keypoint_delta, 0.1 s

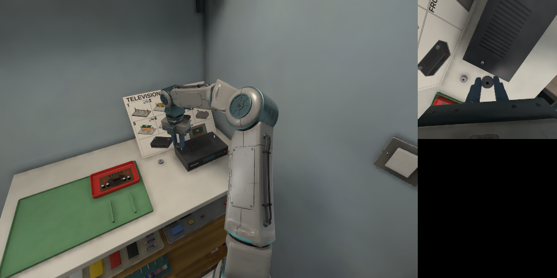R -132 516 637, 1 100 0, 91 -1 -42, 25. Base. Camera 1484, 0 61 79, 100 0 0

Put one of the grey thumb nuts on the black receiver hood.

R503507523501499481498499521 B500500500
